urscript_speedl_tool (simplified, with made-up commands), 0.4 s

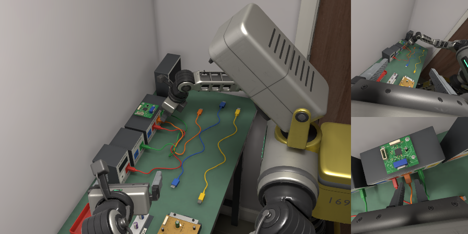R -94 1001 1154, -38 90 20, 46 0 89, 27. L -134 671 572, 9 43 90, 100 -8 -6, 110. Base. Camera 1071, -4 66 75, 100 6 0

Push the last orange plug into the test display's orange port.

right: speedl(in_tool([-0.026, 0.042, -0.038, -0.30, 0.00, 0.62]), a=5)
right: rq_move(193)
left: speedl(in_tool([0.000, 0.000, 0.000, 0.00, 0.00, 0.00]), a=5)
left: rq_move(0)
set_base([0.000, 0.000, 0.000])
